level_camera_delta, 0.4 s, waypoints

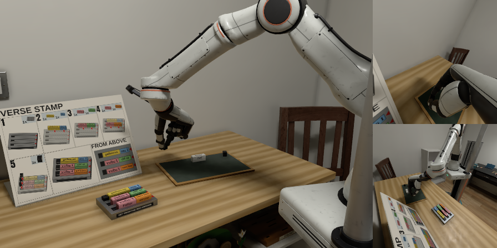R -67 436 1190, -18 96 23, 61 -7 79, 3, tips 21 50 176, 23 84 178, 10 64 89, -15 61 80, -31 60 72. Camera 548, 1 29 96, 100 -2 0

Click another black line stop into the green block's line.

R439497397505450501497t502514496i502486496m500500500r500500500l501500500
